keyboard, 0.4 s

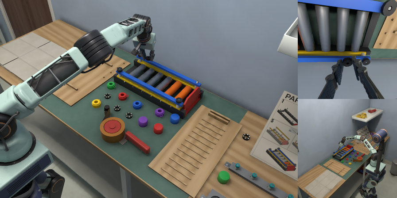R 13 780 1103, 12 90 42, -96 -1 29, 28. Base. Camera 924, 2 70 71, 100 -2 0

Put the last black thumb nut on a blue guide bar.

> d67 s19 q4 x28
